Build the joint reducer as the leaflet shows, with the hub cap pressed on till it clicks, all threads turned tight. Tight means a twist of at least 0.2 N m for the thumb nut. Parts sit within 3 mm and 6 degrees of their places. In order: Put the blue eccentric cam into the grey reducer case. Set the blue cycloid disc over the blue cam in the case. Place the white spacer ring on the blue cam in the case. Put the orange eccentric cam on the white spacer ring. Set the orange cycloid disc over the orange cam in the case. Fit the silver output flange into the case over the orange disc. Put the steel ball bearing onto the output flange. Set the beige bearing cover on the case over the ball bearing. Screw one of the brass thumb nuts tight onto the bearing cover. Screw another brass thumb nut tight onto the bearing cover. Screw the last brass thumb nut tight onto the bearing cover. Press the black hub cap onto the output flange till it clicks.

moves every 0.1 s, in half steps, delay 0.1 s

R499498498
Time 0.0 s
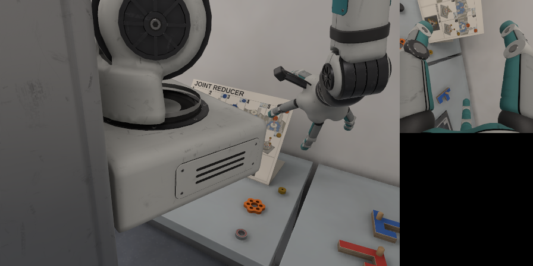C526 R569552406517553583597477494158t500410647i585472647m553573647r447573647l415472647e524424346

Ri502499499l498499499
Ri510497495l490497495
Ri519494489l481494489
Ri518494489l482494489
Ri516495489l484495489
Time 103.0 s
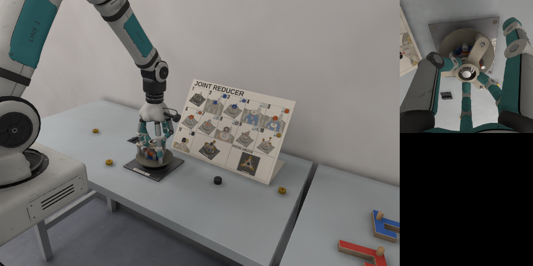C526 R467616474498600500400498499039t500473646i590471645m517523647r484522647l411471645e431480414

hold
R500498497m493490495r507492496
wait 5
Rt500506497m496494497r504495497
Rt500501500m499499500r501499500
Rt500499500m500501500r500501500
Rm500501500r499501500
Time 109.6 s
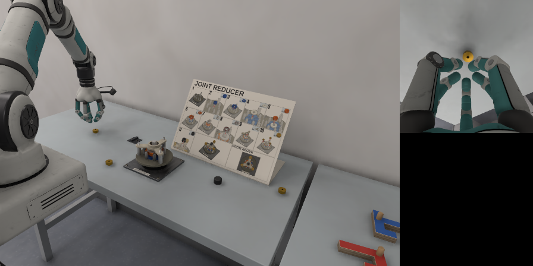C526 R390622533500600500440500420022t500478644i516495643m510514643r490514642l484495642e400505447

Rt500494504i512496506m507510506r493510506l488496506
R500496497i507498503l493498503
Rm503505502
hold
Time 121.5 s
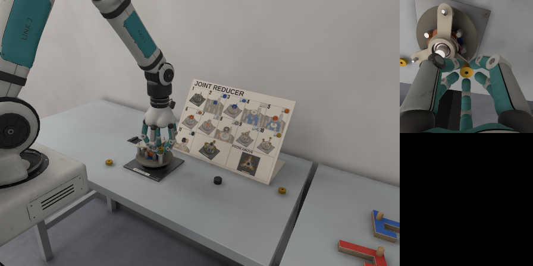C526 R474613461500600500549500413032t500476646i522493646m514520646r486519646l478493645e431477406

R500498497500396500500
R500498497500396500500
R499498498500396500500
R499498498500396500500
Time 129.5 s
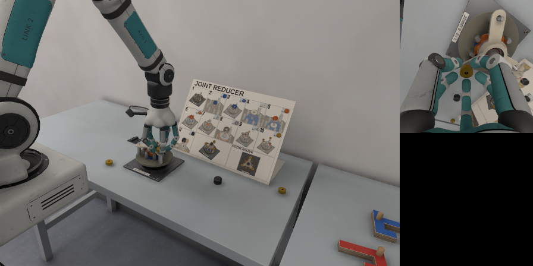C526 R474614462500600500562500578034t500475647i523492646m515520646r486520646l477492646e431477406

R500498497500396500500
R499498498500396500500
R499498498500396500500
R500498497500396500500
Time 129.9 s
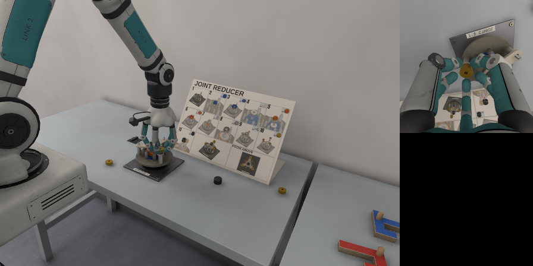C526 R474613461500600500498500600034t500475647i523492646m515520646r486520646l477492646e431477406

R500498497500396500500
R500498497500396500500
R500498497500396500500
R500498497500398500500
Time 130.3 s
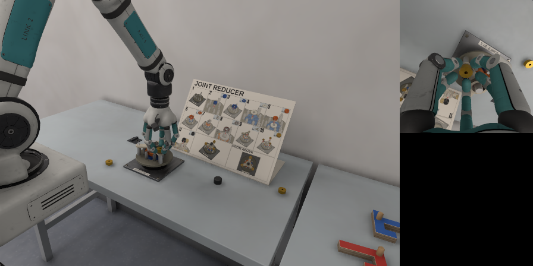C526 R474613461500600500421500561034t500475647i523492646m515520646r486520646l477492646e431477406

R500500500500398500500
R500500500500396500500
R500500497500396500500
R500500497500396500500
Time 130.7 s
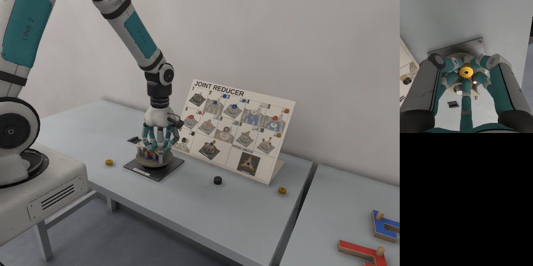C526 R474614462500600499400500497034t500475647i523492646m515520646r486520646l477492646e431477406

R500504497501400502500t500502500i499500500m499499500r501499500l501501500
R500504497501418502500t500505500i495501500m497496500r503496500l505502500
R500502497500442500500t500505500i492503500m495493500l508503500
R500500497502470499500t500505500i496502500m497496500r503496500l504501500
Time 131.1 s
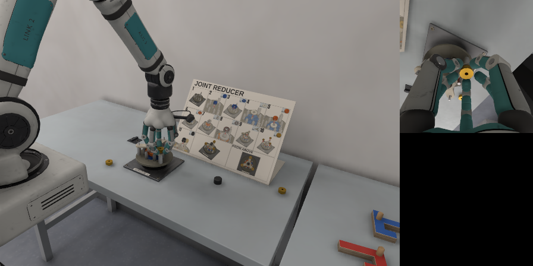C526 R474615461500600500420500440026t500479647i520493647m513517647r488517647l480494647e431477407

Rt500505500i495502500m497496500r503496500l505501500
R499498498500500500500t500501500i499500500m499499500r502498500l501500500
Rt500505497i492502496m495493496r504494496l508503496
Rt500510494i485505491m490487491r508489492l515505491
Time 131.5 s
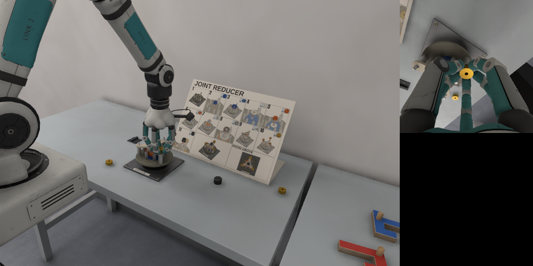C526 R474615462500600500423500437023t500481647i518494647m512515647r489515647l482494647e431477406

R500500497500504500500t500513492i481506488m488484488r510485489l518506489
R500498497500524500500i482506489r510486490
R500496497500550500500t500508496i488504494m492489493r507491494l512503494
R499496498500578500500
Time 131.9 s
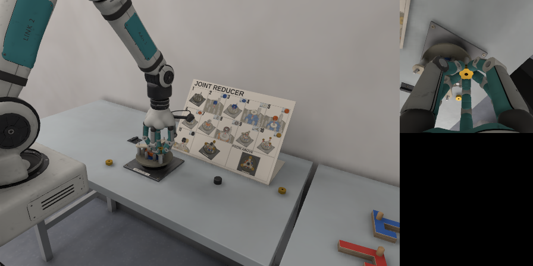C526 R474615461500600500412500452020t500482646i517494646m511514646r490514646l483495646e431477407

R499498498500596500500t500509495i487506492m491488492r507490493l514503492
R500498497502602499500t500511494i484507491m490487491r508488492l516504491
R500498497500604500500t500512493i483507489m489486490r509487491l518504490
R500498497500606500500
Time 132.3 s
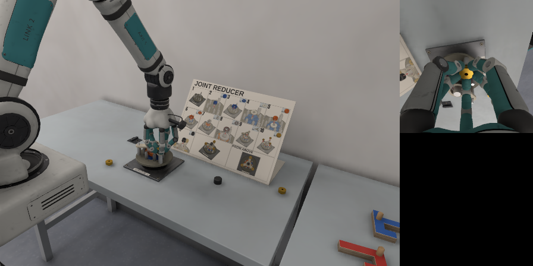C526 R474615461500600500406500535020t500482646i517494646m511514646r490514646l483495646e431477407

R500498497500606500500i483507490
R499496498500604500500
R499496498500604500500
R500498497500604500500
